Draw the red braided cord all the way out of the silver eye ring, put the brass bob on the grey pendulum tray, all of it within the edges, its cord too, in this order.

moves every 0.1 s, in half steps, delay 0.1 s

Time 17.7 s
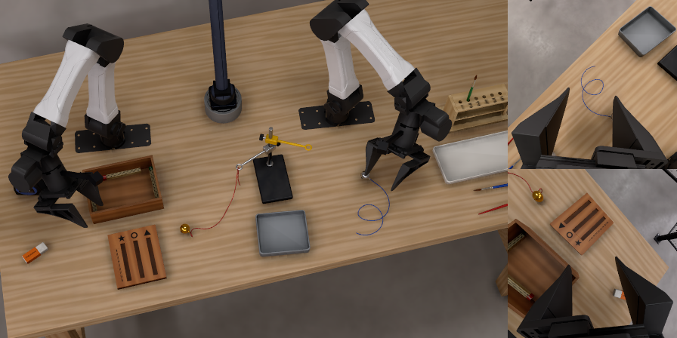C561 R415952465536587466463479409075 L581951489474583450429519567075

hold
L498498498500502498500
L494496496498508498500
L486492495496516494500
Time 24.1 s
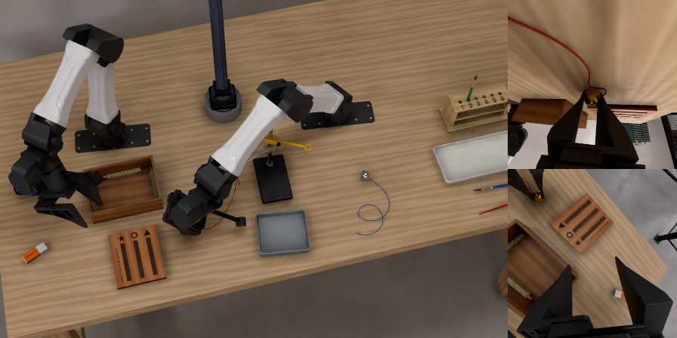C561 R415952465536587466463479409075 L465978471444582511480499402023

L503442514500492498500
L509404513498486498500
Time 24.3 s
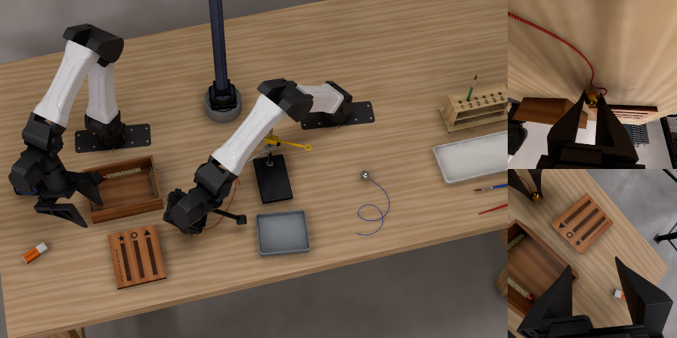C561 R415952465536587466463479409075 L466975472446583511483502402023

L513374515496480498500
L519360519496476498500
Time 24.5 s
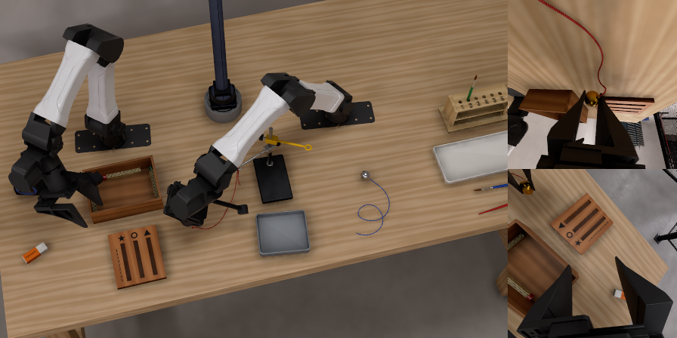C561 R415952465536587466463479409075 L467968474447584509487502401023

L526360528496474500500
L533364538497472508500
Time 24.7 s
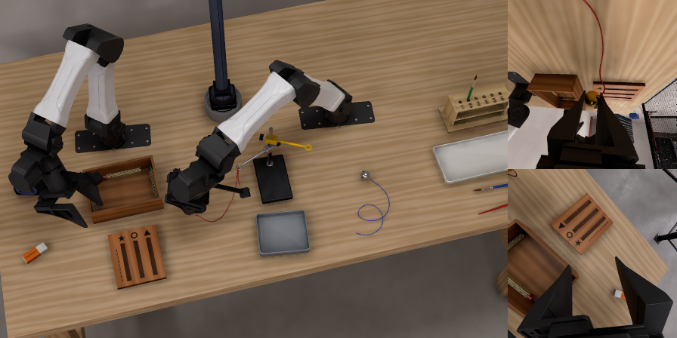C561 R415952465536587466463479409075 L470952476447585502498501400023

L535368544497472516500
L537370545498472524500
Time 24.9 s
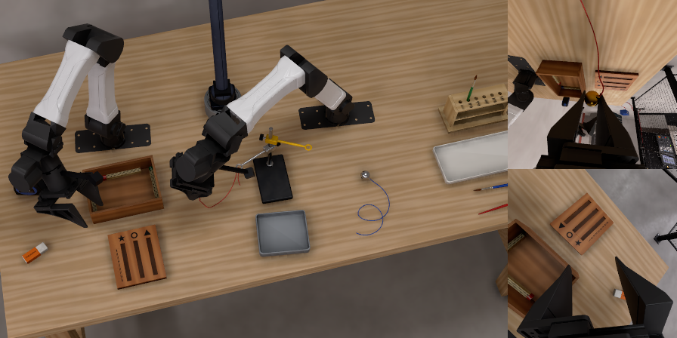C561 R415952465536587466463479409075 L474939480443582495508500400023

L536372550496474530500
L540372551494474532500
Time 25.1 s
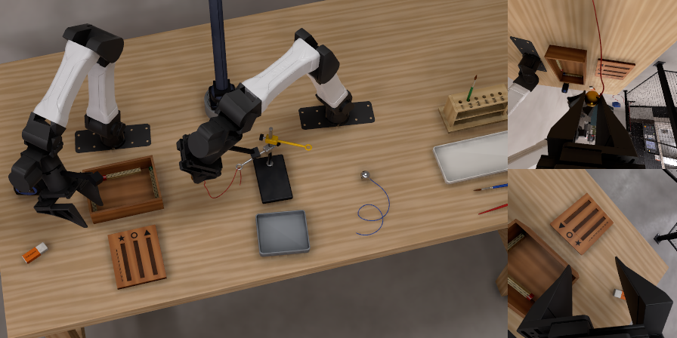C561 R415952465536587466463479409075 L477927485436576489517500402023

L542372549492474533500
L541372545488472535500
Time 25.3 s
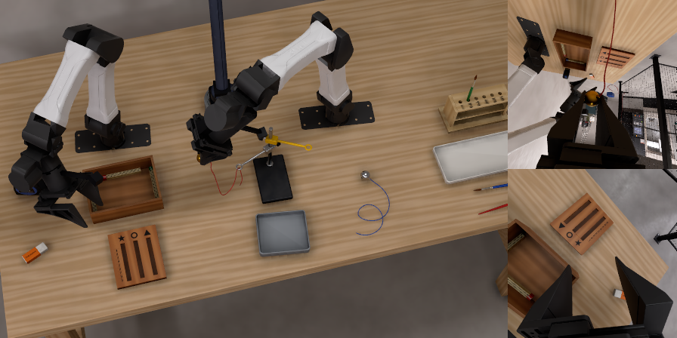C561 R415952465536587466463479409075 L481915489430569481526500403023

L541374541486472535500
L543370535486472533500
